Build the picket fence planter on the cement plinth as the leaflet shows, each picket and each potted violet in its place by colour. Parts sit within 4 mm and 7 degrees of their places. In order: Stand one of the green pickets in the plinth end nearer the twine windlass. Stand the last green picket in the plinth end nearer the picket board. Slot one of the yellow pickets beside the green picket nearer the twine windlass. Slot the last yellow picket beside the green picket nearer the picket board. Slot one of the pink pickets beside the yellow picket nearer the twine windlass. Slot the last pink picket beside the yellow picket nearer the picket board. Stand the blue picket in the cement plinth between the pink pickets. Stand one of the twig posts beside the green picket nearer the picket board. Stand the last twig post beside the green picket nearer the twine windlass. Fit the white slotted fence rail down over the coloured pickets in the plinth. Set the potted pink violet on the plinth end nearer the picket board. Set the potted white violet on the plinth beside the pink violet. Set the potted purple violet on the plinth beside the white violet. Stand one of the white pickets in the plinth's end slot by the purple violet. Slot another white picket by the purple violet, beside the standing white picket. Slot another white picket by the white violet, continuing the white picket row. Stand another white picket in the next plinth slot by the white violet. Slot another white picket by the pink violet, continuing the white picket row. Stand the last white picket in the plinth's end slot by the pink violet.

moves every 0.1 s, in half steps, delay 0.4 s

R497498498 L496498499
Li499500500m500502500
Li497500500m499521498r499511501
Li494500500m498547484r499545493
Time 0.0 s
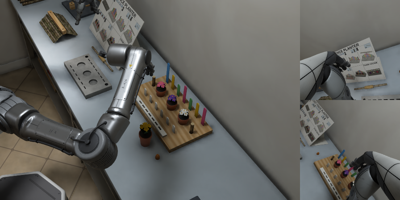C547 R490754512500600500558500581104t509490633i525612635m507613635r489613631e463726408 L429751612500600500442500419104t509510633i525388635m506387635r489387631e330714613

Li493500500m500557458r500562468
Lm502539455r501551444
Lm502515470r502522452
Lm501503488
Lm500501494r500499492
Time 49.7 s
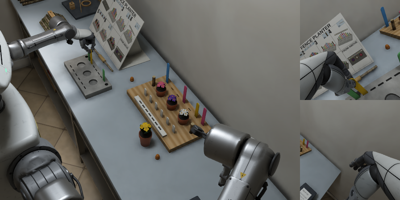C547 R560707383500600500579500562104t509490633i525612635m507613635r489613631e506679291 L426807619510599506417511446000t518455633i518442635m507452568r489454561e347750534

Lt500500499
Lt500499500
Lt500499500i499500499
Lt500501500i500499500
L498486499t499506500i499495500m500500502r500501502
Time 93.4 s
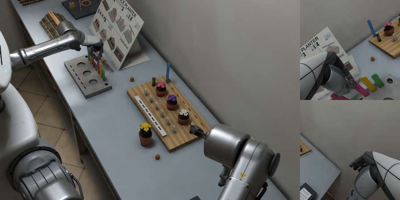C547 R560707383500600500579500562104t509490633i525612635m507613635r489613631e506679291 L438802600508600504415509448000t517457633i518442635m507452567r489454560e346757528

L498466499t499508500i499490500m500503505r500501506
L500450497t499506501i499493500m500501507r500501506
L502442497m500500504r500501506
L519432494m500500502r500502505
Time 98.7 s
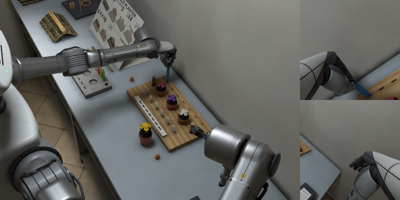C547 R560707383499600500579500562104t509490633i525612635m507613635r489613631e506680291 L526798586509599505414510450000t517458634i518440635m507453581r489457571e427742522

L497488498t506459475i509539474r500500497
L497472498t505459475i508540473m500500497r500500497
L494456498t505460476m500500497r500500497
L493446500t505460476m500500497r500500497
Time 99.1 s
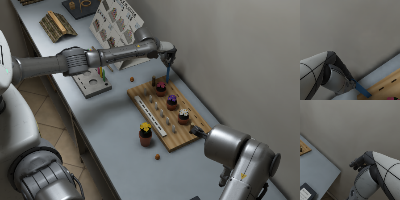C547 R560707383499600500579500562104t509490633i525612635m507613635r489613631e506680291 L526798586509599505414510450000t518455634i519442635m507453578r489457570e427742522

L489428502t505461476i509540473m500500497r500499497
L483408502t505461476m500500497r500499497
L468398506t505461476m500500497r500499497
L451398509t505461476m500500497
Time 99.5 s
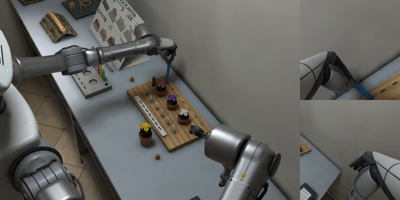C547 R560707383499600500579500562104t509490633i525612635m507613635r489613631e506680291 L526792586509599505414510450000t518454633i518442635m507453574r489457566e425742523

L432412514t505461476m500499497r500499498
L411432519t505461477
L397456521t505461477r500498499
L390478523t505461477e411510529
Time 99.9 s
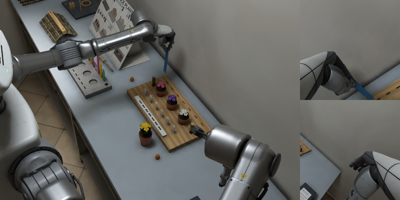C547 R560707383499600500579500562104t509490633i525612635m507613635r489613631e506680291 L521772587509599506414511450000t518454633i518442635m507453571r489455562e420740529

L386492525t505461476e408510523
L385498524499498502500t505461477e407510518
L385498524t505461477e409510512
L385500524t505461477e410508507
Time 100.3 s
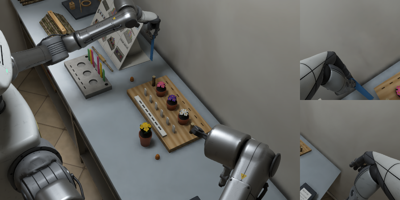C547 R560707383499600500579500562104t509490633i525612635m507613635r489613631e506680291 L503760591510599506414511450000t518454633i518442635m507452568r489454560e404741536

L385500524t505461477
L385500524497500500500t505461477
L385500524t505461477
L385500524t505461477i509541473
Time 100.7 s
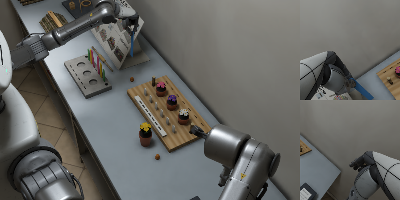C547 R560707383499600500579500562104t509490633i525612635m507613635r489613631e506680291 L479759596509599506415511449000t518454633i518442635m507452568r489453560e383744540

L389508522t505461477
L394522521t505461477
L415548517t505461477
L447578511500498500500t505461477
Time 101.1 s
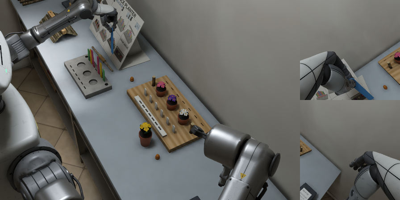C547 R560707383499600500579500562104t509490633i525612635m507613635r489613631e506680291 L455759601509599506415511449000t518454633i518442635m507452568r489453560e362744540

L475600504t504461477
L492604501t504461477
L498590499t504461477i509541472
L498566496t504461477
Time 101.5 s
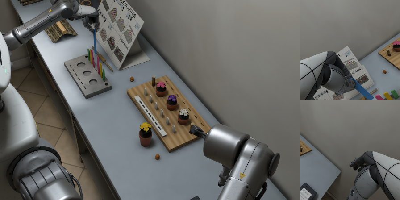C547 R560707383500600500579500562104t509490633i525612635m507613635r489613631e506680291 L435766605510599506415511449000t518454633i518442635m507452568r489453560e346744537

L498538496t504461477
L497514498t504461477
Lt504461477
Lt504461477
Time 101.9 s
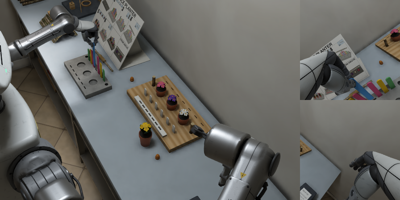C547 R560707383499600500579500562104t509490633i525612635m507613635r489613631e506679291 L433787606509599505415511448000t518454633i518442635m507452568r489453560e344753531

Lt504461477
Lt504461477
Lt504461477
L501496498t504461477
Lt504461477
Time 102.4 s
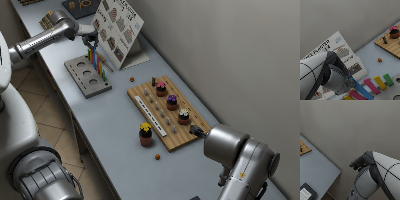C547 R560707383500600500579500562104t509490633i525612635m507613635r489613631e506679291 L433791605509599506415511448000t518454633i518442635m507452568r489453560e344755530

Lt504461477
Lt504461477
Lt504462477
Lt504462477
L496502499501500496500t504461477
L494508498503498492500t504461477
L492510497504496491500t504462477
L494510498t504462477
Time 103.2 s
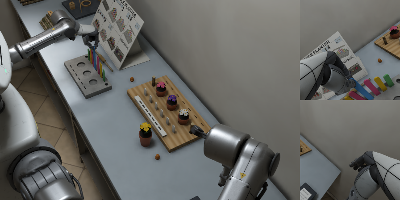C547 R560707383500600500579500562104t509490633i525612635m507613635r489613631e506679291 L433791605509599506415511448000t518454633i518442635m507452568r489453560e345755530

L498508499t504462477
L498508499t504462477
L498510499t504462477
L500510500499500502500t504462477
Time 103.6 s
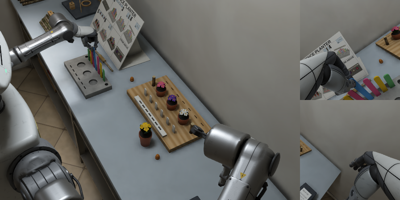C547 R560707383500600500579500562104t509490633i525612635m507613635r489613631e506679291 L433792605514599508417516447000t518454633i518442635m507452568r489453560e343757527

L502508501498500503500t504462477
L504506501498500503500t504462477
L504508501499500504500t504462477
L503508502498500506500t504462478
